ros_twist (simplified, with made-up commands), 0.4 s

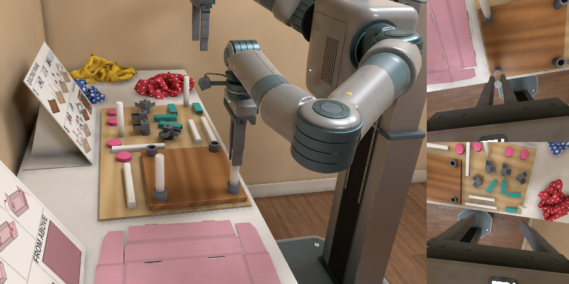R 429 -298 296, 0 0 -100, 0 -100 0, 128. L 431 198 126, 0 0 -100, -3 -100 0, 20. Base. Camera 714 1100 640, -21 -87 -45, -97 22 4

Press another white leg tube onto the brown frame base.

right_twist: {linear: {x: -0.001, y: -0.001, z: 0.000}, angular: {x: 0.00, y: 0.00, z: 0.00}}
right_gripper: {position: 0.128}
left_twist: {linear: {x: 0.000, y: 0.000, z: -0.006}, angular: {x: 0.00, y: 0.00, z: 0.00}}
left_gripper: {position: 0.000}
cmd_vel: {linear: {x: 0.000, y: 0.000}, angular: {z: 0.000}}
